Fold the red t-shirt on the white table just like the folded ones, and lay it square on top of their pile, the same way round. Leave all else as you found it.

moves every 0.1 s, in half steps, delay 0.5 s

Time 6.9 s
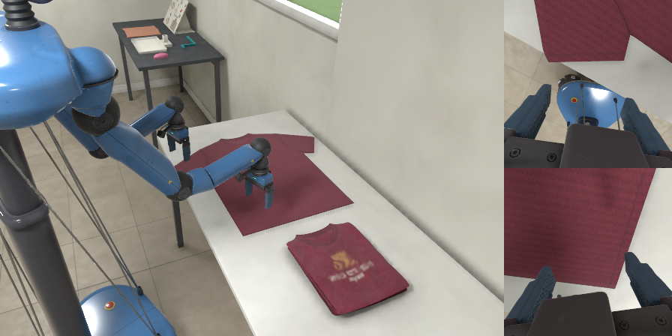C534 R507742549500600500570500428094e441692504 L423733612500600500569500428094e357698573

hold
R504492489502502499500
R507480472503506496500
R512470456504508494500
R514464447505510491500
R517458439506510490500
R518454431506512490500
R521450428506514490500
R520450426506514490500
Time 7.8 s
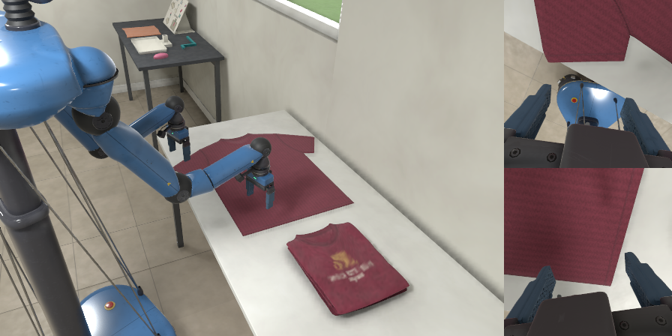C534 R508739545502600501567500426094e440693502 L423733612500600500569500428094e357698573

R522448425506512490500
R522448425506514490500
R522450425506514488500
R521450428506512488500
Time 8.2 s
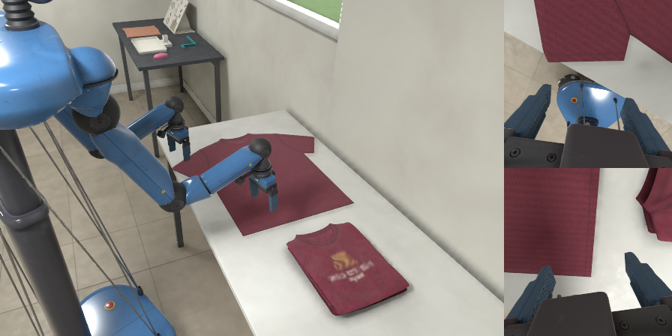C534 R512730531510599506561499421094e438696495 L423733612500600500569500428094e357698573

R519452433506512490500
R519456438506512490500
R516462446505510493500
R513468454504508494500
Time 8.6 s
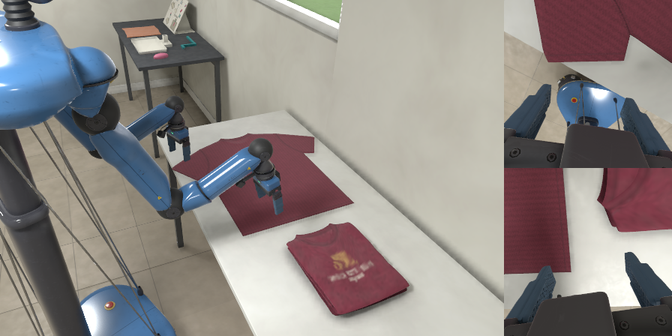C534 R516718514518598510552499415094e438697489 L423733612500600500569500428094e357698573

R509478469502506495500
hold
R499498498
hold
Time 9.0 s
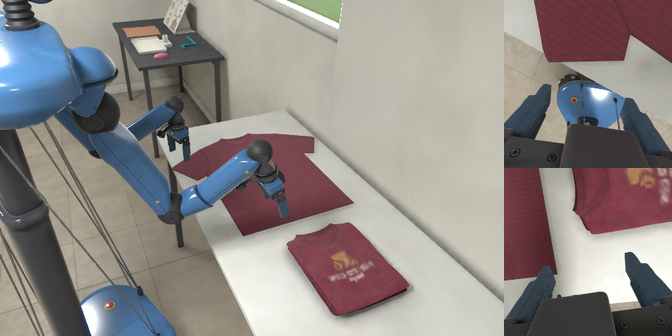C534 R521708500527595513544500410094e439697483 L423733612500600500569500428094e357698573

hold
B502501497
B507504488
B514508477
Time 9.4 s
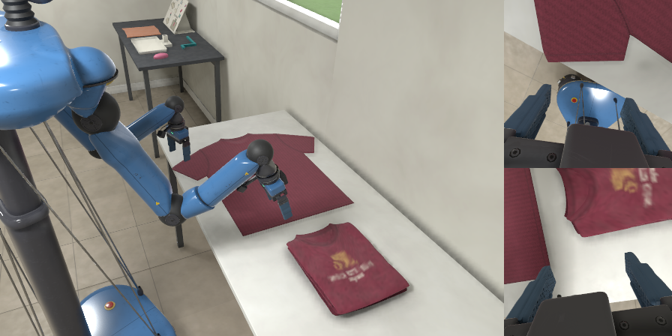C534 R522705495530594513541500409094e441697481 L423733612500600500569500428094e357698573

B521511466
B527514458
B531516452
B533517448
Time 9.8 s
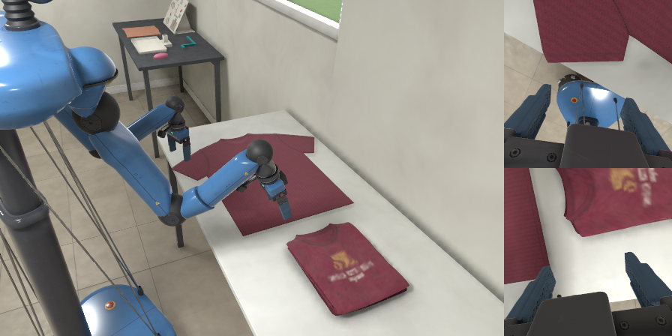C534 R522704494530594513541500409094e441697481 L424733612500600500569500427094e358698573

B533517447
B531516450
B527514455
R499500498 B523512462
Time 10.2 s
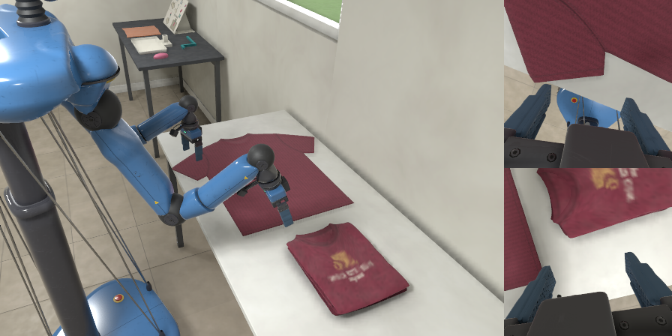C534 R524705485531594510530500405094e441697481 L439733614500600500560500420094e368698581

B517509471
B510505483
hold
hold
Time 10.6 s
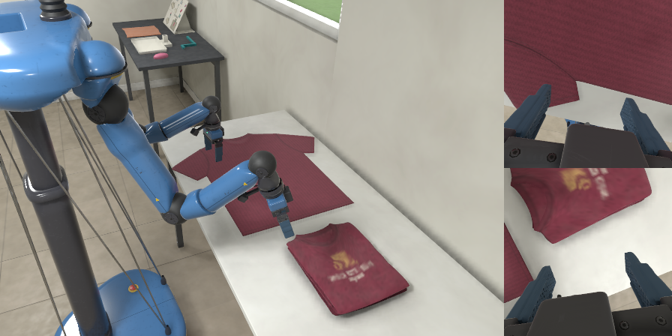C534 R525705474532595505515500401094e443697482 L461733614500600500547500412094e386698592

hold
hold
L501500502
hold
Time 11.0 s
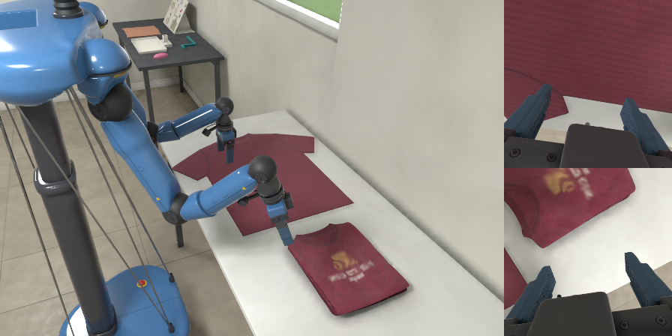C534 R525705468532595502508500400094e443697482 L472733612500600500541500409094e396698597

hold
hold
hold
R494506510498492501500 L493500503500504500500
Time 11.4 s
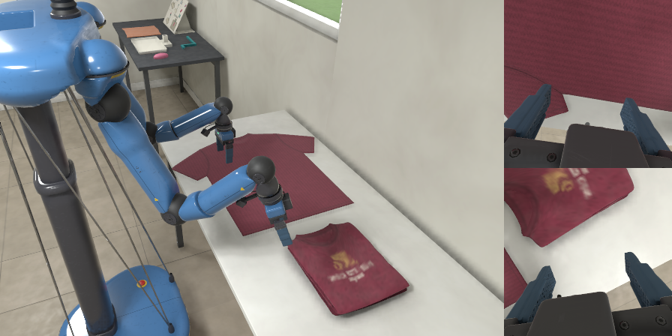C534 R524705467533594502508500400094e443697482 L471733611500600500541500409094e396698597

R492514520497486504496 L487502506500508500496
R490518525497482504500 L485504510500510500500
R489518528497480504493 L485502510500510500493
R487518528497478504500 L482502509500510500500
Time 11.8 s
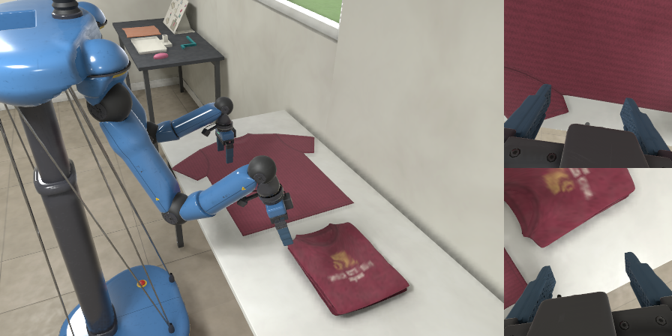C534 R525705467533595502508500400094e443697482 L471733612500600500541500409094e396698597

R485520529497478504497 L481504507500512500500
R485522529495476504500 L480504510500512500500
R485522529496476506497 L480504510500512500495
R484524532496474506500 L478506510500514500500
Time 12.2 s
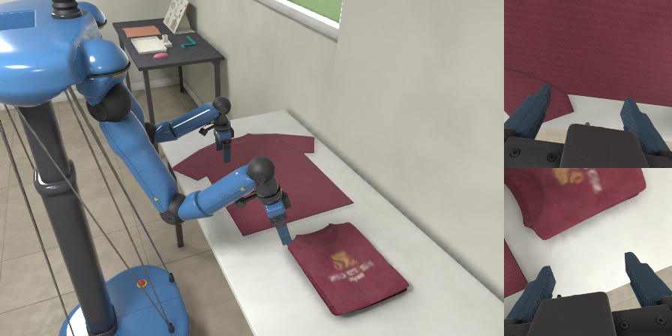C534 R523708471530595504519498402092e442698483 L469733613500600500535500406094e394699597

R483524535495474504497 L478506510500514500497
R483524535495472504500 L476506509500514500500
R483524535496472506497 L474508510500516500496
R483526535496472506500 L476508509500516500500
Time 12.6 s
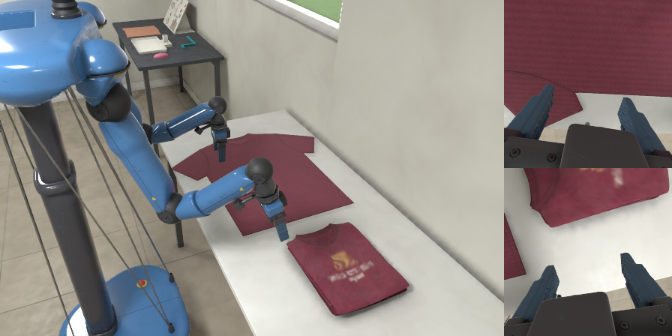C534 R520713478526596506536496407081e439699485 L465734615500600500527500404082e391700597

R483526535496472506497 L476510509500514500497
R483526535496470506500 L474508510500514500500
R482526536496470506497 L474508510500516500497
R482526536496470506500 L473510509500516500500
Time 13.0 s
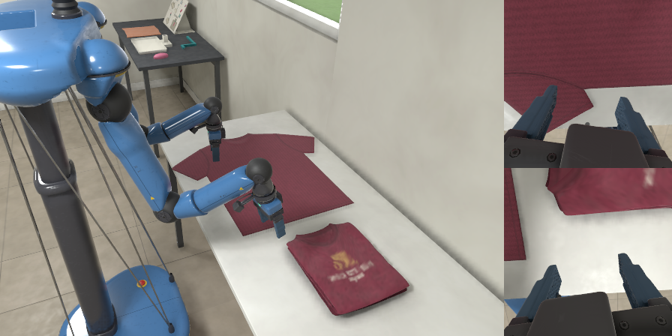C534 R516718485521597508554495416075e436701488 L459736617500600500516500401075e387702597

R482526536495468504496 L471510509500516500497
R482526536495468504500 L471510509501516502500
R482526536496470506497 L473510509500516500497
R483528535495470507500 L473510509500516500500
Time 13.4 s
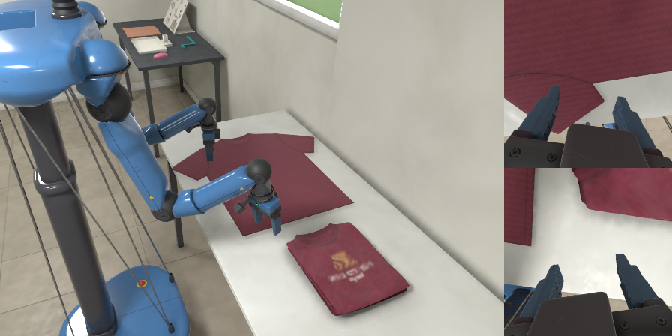C534 R513724493514599509572496431069e433701490 L454738620500600500504500400069e382703597

R483526533495470507497 L473510509500516500497
R483524533496470506500 L472512507500516500500
R483524533497468504500 L472510507500516500497
R484524532496468502500 L472510507500516500500
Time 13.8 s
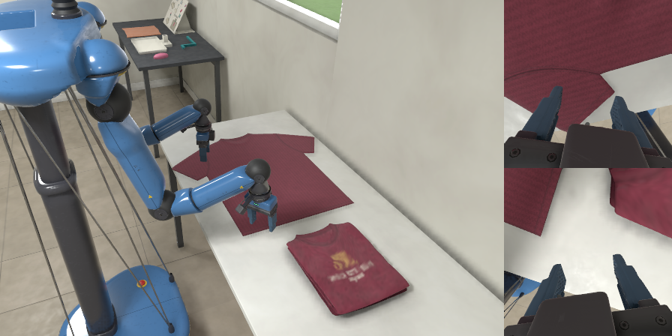C534 R509730501508599508586497450062e430702493 L448740622500600500492500400063e377704596

R486524531498470501495 L472510507500516500497
R486524531498472501500 L472512507500516500500
R486524531497472499500 L475512508502514499500
R488522530499472498500 L474512506501514502500
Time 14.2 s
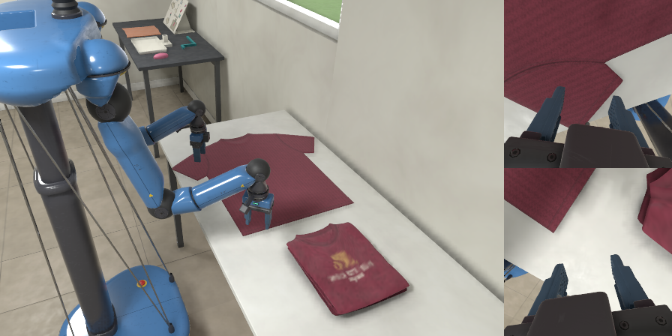C534 R505736508502600505596500471059e429703495 L442743623500600499480500402057e371705594

R487520528500472500495 L475512503501514502495
R488520526498474501500 L475512503500514500500
R488520526497474499500 L475512503500514500500
R489518523499476498500 L477512502500512500500
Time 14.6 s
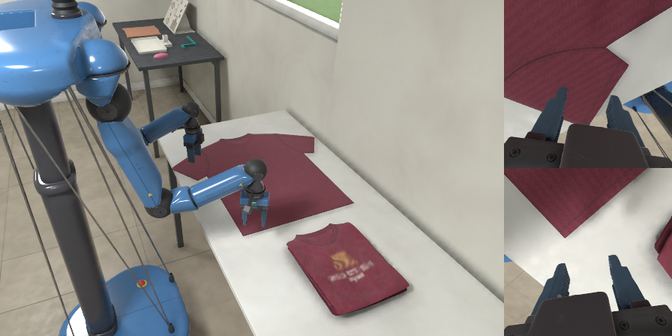C534 R502741515500600503600500494054e427703496 L436745625501600499468500405054e366706593

R489516523500476500497 L477512502500512500496
R488516521498478501500 L479512503500512500500
R490516520497480499500 L481512502500510500500
R493514517499482498500 L483510502500510500500
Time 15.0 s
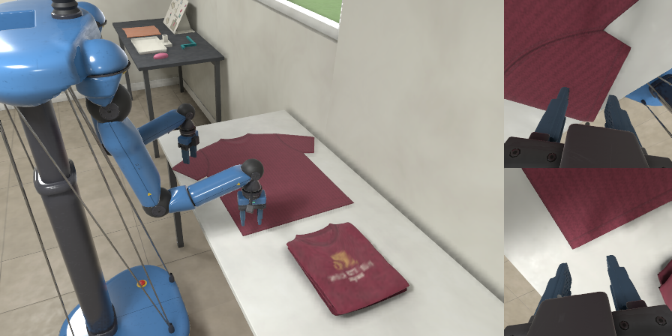C534 R499746521500600502599500514049e425704498 L431748626500600500458500409049e362706591

R493512517500482500500 L483508502500508500500
L489504501500504500500
R499502503500498500497
R500500500500500500497
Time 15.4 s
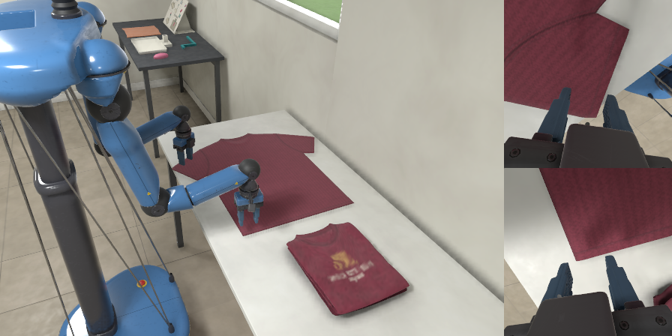C534 R497750526500600500595500532046e423704498 L426751626500600500450500414045e358706588

hold
hold
L500500500
hold
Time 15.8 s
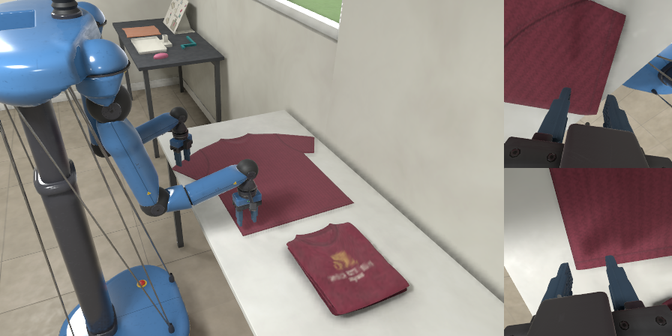C534 R496752529500600500591500541046e422704499 L423752627500600499446499416045e355706587

hold
R501516497 L500516500
R501532497 L501532502
R500534496 L501536502
R500530496 L501530502
R501526497 L500524500
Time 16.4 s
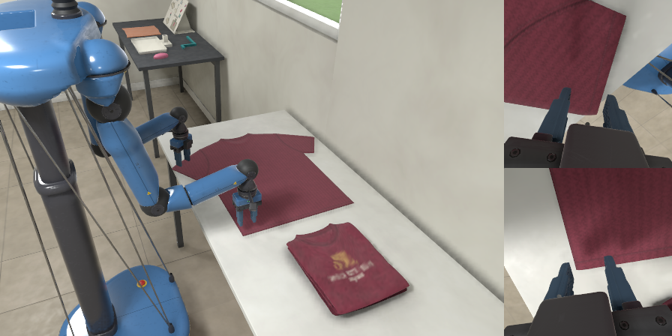C534 R496752529500600500591500541043e422704499 L423752627500600499446500416045e355706587

R499520498 L500520500
R500514500 L500514500
R500510500 L500510500
R500508500 L500508500502500499497
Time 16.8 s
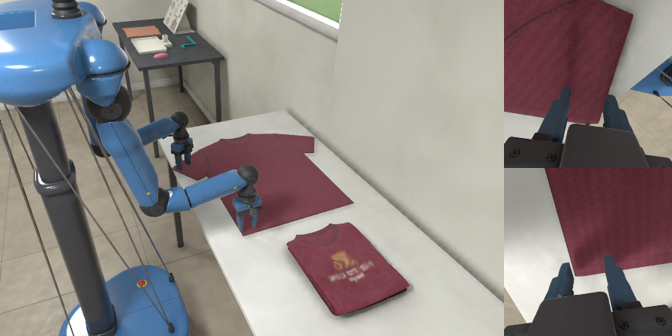C534 R496758528500600500591500541043e422704499 L423758627500600499446499416045e355706587

R500510500 L500510500
hold
L500510500498500501509
hold
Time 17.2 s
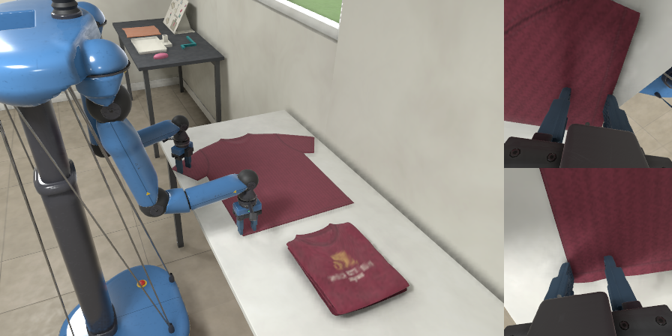C534 R496762528500600500591500541043e422704498 L423762627500600499446500416045e355706587

hold
hold
hold
hold
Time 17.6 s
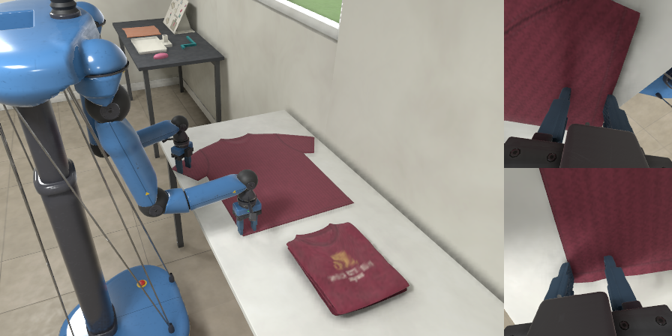C534 R496762528501600500591499541043e422704498 L423762627501600500446500416042e355706587

R500508500499500503497 L500508500501500502497
R500506500499500503492 L500506500501500502490
L500506500500500500490
R497506499
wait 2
R497506499499500503495 L498506501500500500497
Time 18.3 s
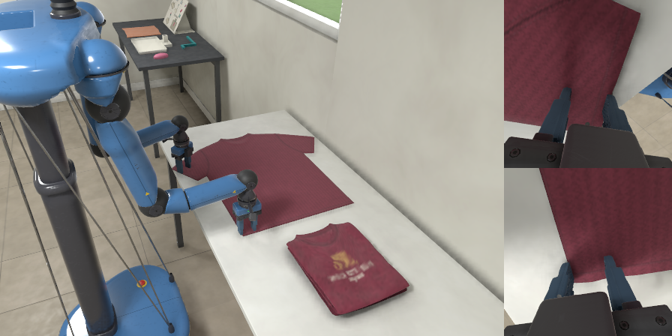C534 R496762528501600500591499541043e422704499 L423762627500600500446500416044e355706587

hold
L500506500501500502497
L500506500501500502497
hold
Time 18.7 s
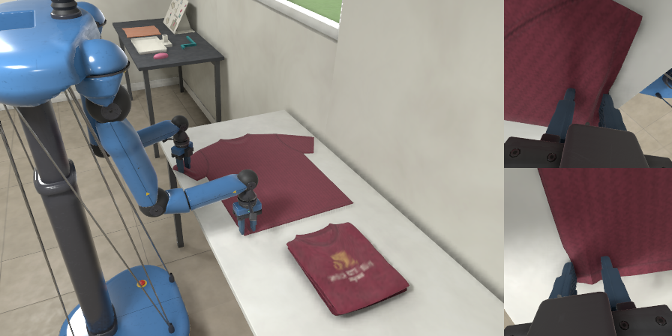C534 R496762528501600500591499541035e422704499 L423762627501600500446500416034e355706587

hold
R497506499500500500495 L498506501500500500494
hold
R497506499499500503500
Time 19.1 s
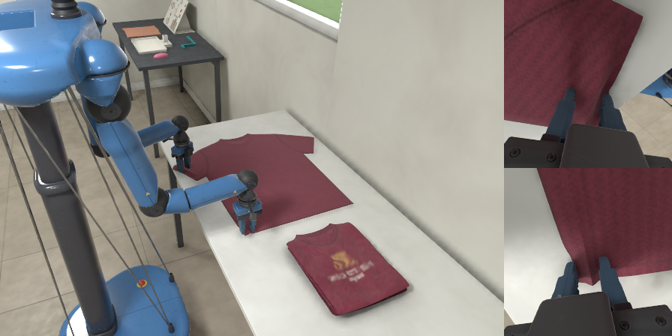C534 R496762528500600500591500541030e422704499 L423762627500600500446500416032e355706587

hold
hold
R497506499499500503495 L499506498500500500495
hold
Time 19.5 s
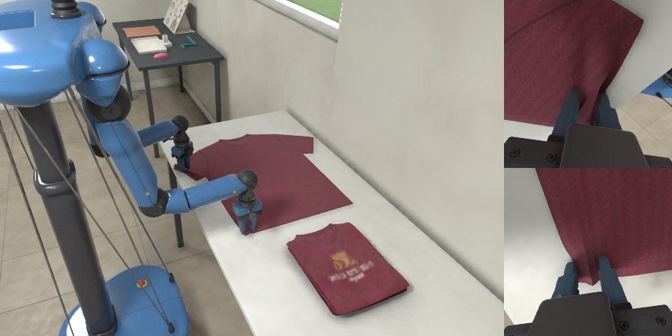C534 R496762528501600500591499541028e422704498 L423762627500600500446500416025e355706587

hold
R497506499498500501494 L500506500498500501494
hold
R497506499501500502500
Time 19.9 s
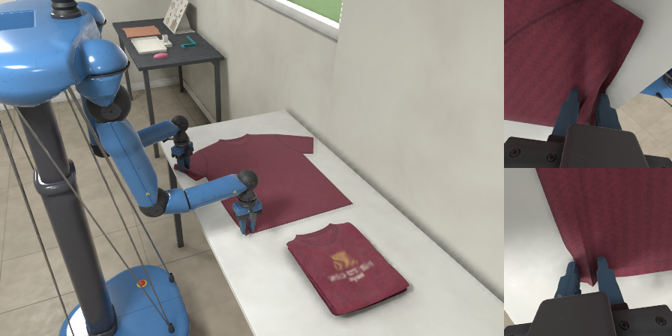C534 R496762528501600500591499541021e422704498 L423762627500600500446500416021e355706587

R497506499501500502496 L498506501500500500496
hold
hold
R497506499499500503496 L499506498501500502496
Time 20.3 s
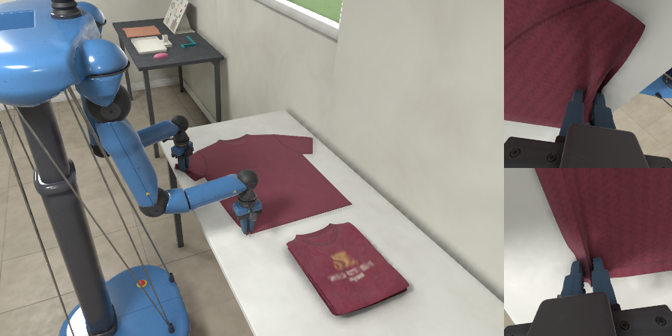C534 R496762528501600500591499541015e422704499 L423762627500600499446500416015e355706587

hold
hold
hold
hold
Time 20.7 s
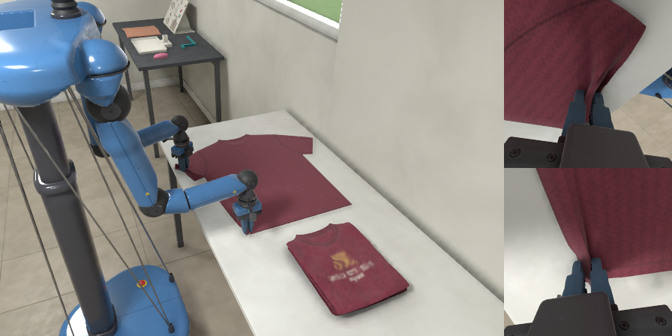C534 R496762528501600500591499541012e422704498 L423762627501600500446500416012e355706586

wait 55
R496500500 L497498499
R493492499 L493490499
R490486498 L490484498
R488484497500500500495 L488480497
R485488496 L485482496
R482490495 L482488495
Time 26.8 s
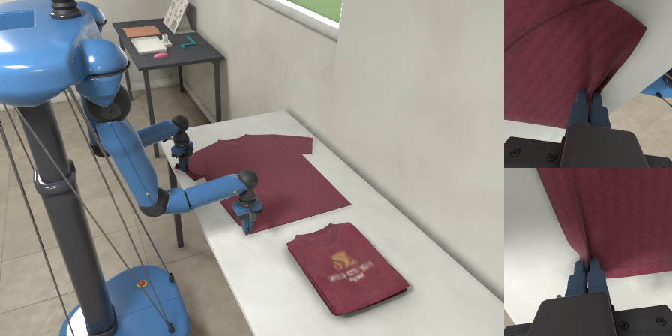C534 R496762528500600500591500541007e422704498 L423762627500600500446500416007e355706587

R480492494 L480492496
R477494493 L476492496
R475494494 L471494494
R472494493 L468494493
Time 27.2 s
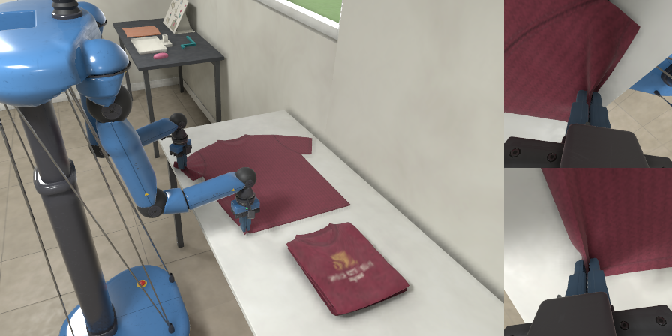C534 R494759528500600500591500541006e420705498 L421758627500600500446500416006e353706586

R467496491 L465494492
R463496489 L463494493
R462496490 L461496492
R461498488 L458496491
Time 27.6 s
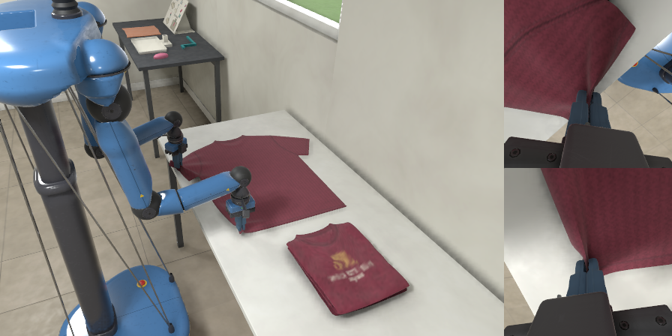C534 R489758527500600500591500541004e416705496 L416756626500600500446500416006e350705583

R459498489 L458496491
R459498489 L458498491
R459498489 L458498491
R462500490 L460500490
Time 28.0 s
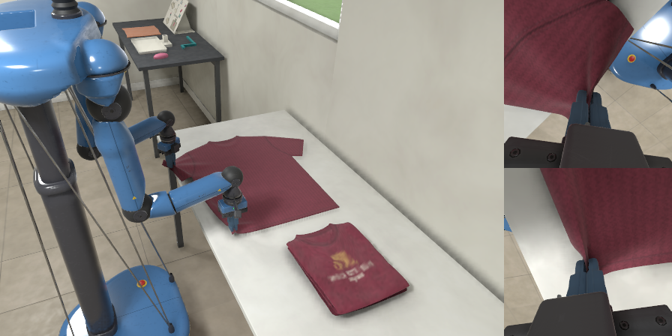C534 R482757525500600500591500541004e410706494 L409755624500600500446500416006e345704579

R464500491 L471500494
R469500491 L486500498
R481500493
hold
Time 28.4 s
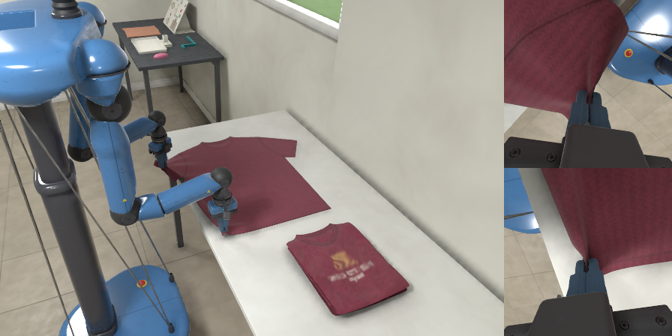C534 R473756522500600500591500541004e401706490 L399755623500600500446500416006e339702572

hold
hold
hold
hold
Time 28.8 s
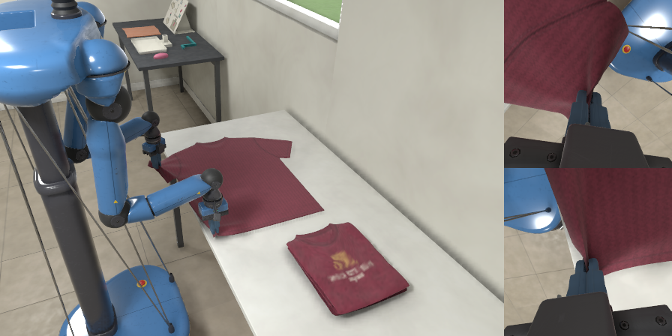C534 R466756520500600500591500541004e394705487 L394755621500600500446500416006e336700567

R503494501 L511484504501504497500
R508490503 L524470508502508495500
R511488504 L532466511504510494500
R512488503 L536464514505510493500
R512488503 L536462514505512491500
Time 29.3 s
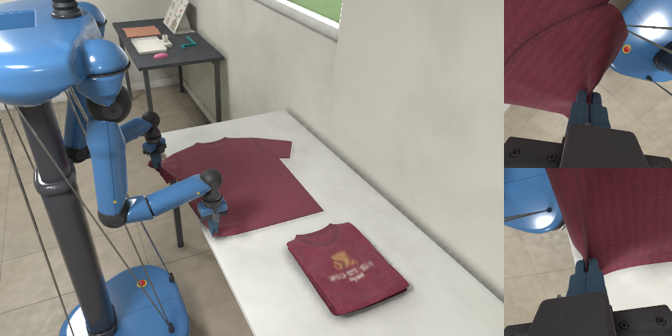C534 R466756520500600500591500541004e393705486 L394755622500600500446500416006e336700567

R513488505 L537462513505512491500
R515488504 L539462517505512493500
R515490504 L542460518505514493500
R516490506 L544460519504516494500
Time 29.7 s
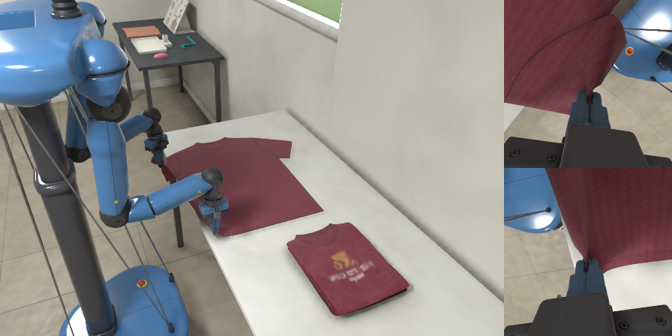C534 R467754520500600500591500541004e395705487 L399749623503600502442503419006e337701570

R519490507 L547458519505518493500
R520490506 L550460520505520493500
R520490506 L549464519505520493500
R519494507 L546472518506520495500
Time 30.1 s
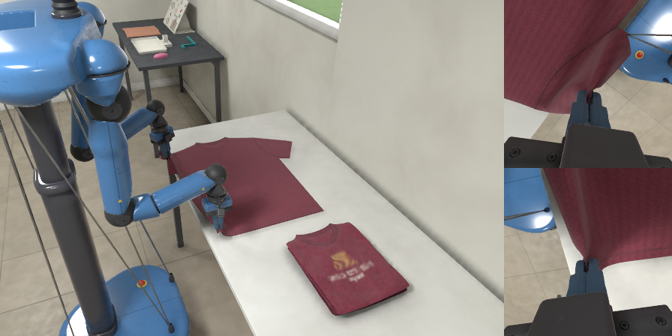C534 R470752521500600500591500541004e398706489 L407741626509599505435510425006e342703575

R517496507 L544478519507520497495
R516496506 L540484518505520497500
R516496506 L539488517504520498500
R516498506 L539490517504522500500
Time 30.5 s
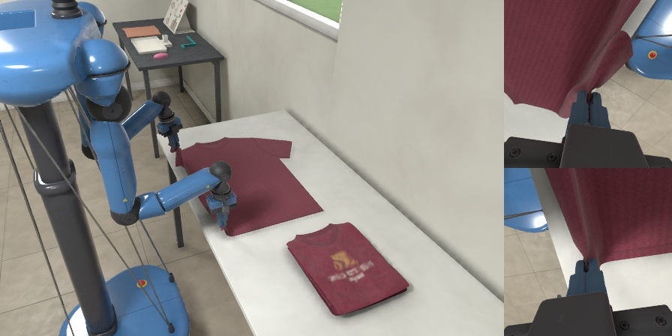C534 R474750523500600500591500541004e402706491 L417732631515599507426516435006e350705582

R516500506 L540494518505522502500
R516500506 L540500518504520503500
R516502506 L540506518503520505500
R516506506 L540512518501520506500
